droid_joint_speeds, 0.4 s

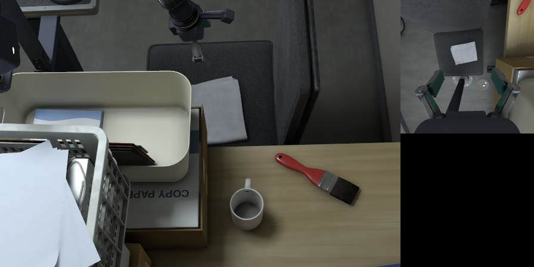R joints 27 24 -9 119 30 30 122, 462 -188 972, 25 6 -97, -3 -100 -7, 96. Camera 550 -999 2239, -7 41 -91, 100 0 -8

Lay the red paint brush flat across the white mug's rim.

[-0.19, 0.40, -0.31, -0.41, 1.13, -0.14, -0.50, 0.00]
